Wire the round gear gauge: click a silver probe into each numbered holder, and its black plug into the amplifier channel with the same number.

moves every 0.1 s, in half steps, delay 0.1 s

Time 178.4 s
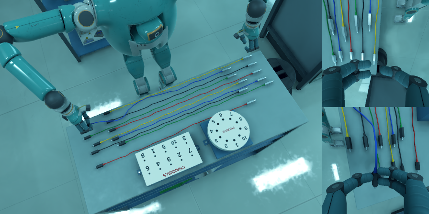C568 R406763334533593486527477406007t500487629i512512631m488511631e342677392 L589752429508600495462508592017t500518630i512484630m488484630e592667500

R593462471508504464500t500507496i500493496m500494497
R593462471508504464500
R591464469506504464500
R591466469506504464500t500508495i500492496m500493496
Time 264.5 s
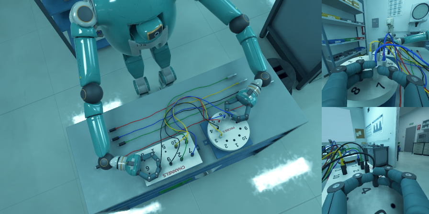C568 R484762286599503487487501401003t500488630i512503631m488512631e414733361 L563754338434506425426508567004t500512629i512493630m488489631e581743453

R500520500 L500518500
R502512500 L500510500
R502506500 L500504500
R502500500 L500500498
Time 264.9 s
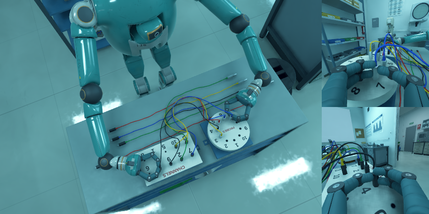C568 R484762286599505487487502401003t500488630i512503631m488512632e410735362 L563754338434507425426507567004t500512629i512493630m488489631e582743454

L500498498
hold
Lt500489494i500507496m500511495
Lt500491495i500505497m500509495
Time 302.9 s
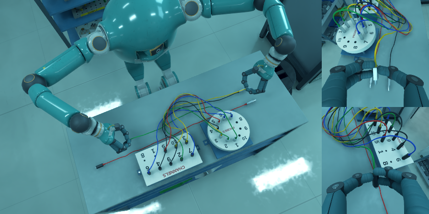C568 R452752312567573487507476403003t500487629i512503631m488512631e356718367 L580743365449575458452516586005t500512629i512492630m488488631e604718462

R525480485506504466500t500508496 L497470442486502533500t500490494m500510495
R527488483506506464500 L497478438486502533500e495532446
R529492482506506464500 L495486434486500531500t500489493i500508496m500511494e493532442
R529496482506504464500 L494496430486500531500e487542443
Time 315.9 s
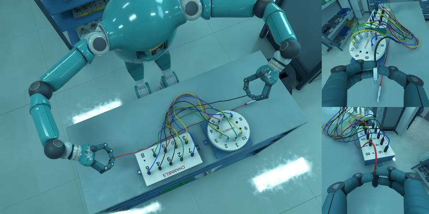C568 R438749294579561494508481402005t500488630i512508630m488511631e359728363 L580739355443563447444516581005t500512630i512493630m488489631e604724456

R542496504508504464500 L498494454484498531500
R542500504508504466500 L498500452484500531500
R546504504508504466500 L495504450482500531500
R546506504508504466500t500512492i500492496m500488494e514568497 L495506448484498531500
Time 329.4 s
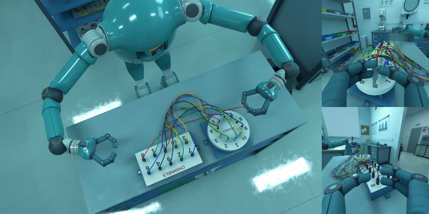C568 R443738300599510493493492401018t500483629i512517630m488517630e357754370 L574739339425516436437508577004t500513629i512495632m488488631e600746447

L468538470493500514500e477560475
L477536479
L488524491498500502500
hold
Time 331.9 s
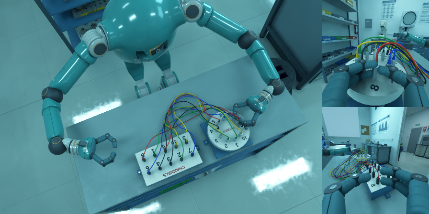C568 R443738301599510493493492400018t500483629i512517630m488517630e357755370 L569754334423505436436499577004t500513629i512496631m488489631e594761443

L500500500502500500500
L500498500
hold
Lt500491495i500508495m500508495
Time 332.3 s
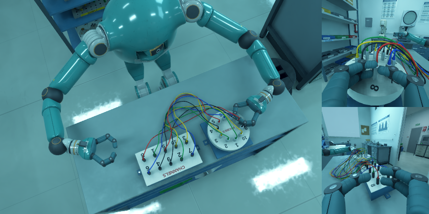C568 R443738300599510493494492400018t500483629i512517630m488517630e357755370 L569754334423506436436498577004t500513630i512496631m488489631e595761443

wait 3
L498498500
hold
Li500509495
Lt500489494i500510494m500510495
Lt500488493i500511493m500511494
hold
Lt500489493i500509494m500510494
L498500500t500496497i500500497m500504497
L498502500t500503499i500491499m500497499
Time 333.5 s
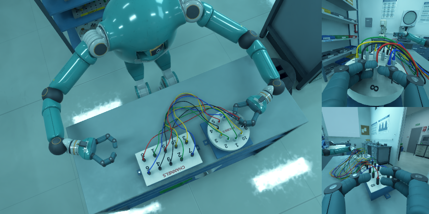C568 R443738300599510493493492400018t500483629i512517630m488517630e357755370 L569754334423506436436499577004t500513630i512496631m488488631e595761443

Lt500505500i500488499m500495499
Lt500506501i500488500m500495500
Lt500504501i500492500m500496500
L502494500t500501500i500497500m500499500
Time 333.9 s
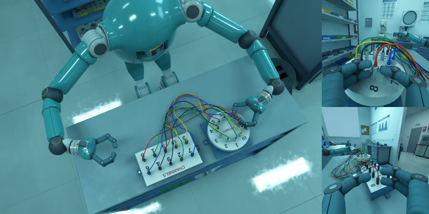C568 R443738300599510493493492400018t500483629i512517630m488517630e357755370 L569754334423506436436499577018t500518630i512483631m488483631e595761443

L506480504
L512466509i500501500
L523458519
L531456528
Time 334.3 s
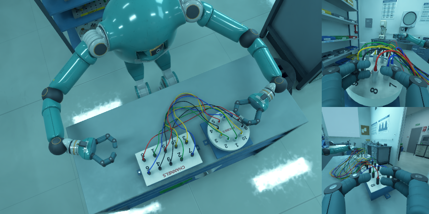C568 R443738300599510493494492400018t500483629i512517630m488517630e357755370 L572747337423506436436498577018t500518629i512483630m488483631e596758445

L536454534e511482521
L536452538
L536452542
L536452546e511486527
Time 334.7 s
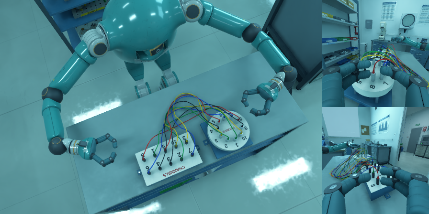C568 R443738300599510493494492400018t500483629i512517630m488517630e357754370 L579737345423506436436499577018t500518629i512483630m488483631e599753450

L539448548e509488524
L530462537
L513482517
hold
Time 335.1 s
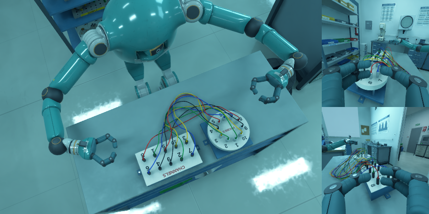C568 R443738301599510493494492400018t500483629i512517630m488517630e357754370 L585729353423506436436499577018t500518629i512483630m488483631e601750454

L500500498
hold
hold
hold
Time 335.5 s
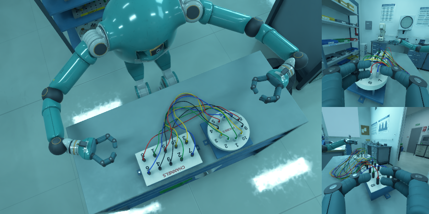C568 R443738300599510493494492400018t500483629i512517630m488517630e357754370 L585729353423506436436499577018t500518629i512483630m488483631e601751454

hold
hold
hold
hold
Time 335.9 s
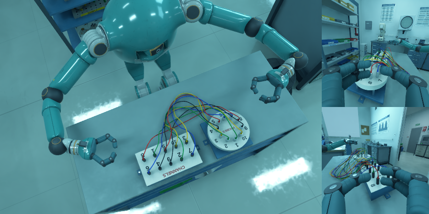C568 R443738300599510493494492400018t500483629i512517630m488517630e357754370 L585729353423506436436499577018t500518629i512483630m488483631e601751454

hold
hold
hold
hold
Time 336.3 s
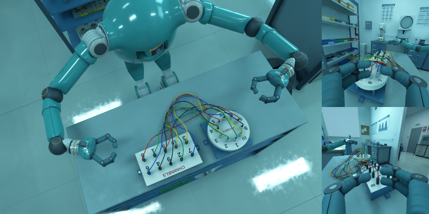C568 R443738300599510493494492400018t500483629i512517630m488517630e357754370 L585729353423506436436499577018t500518629i512483630m488483631e601751454

done
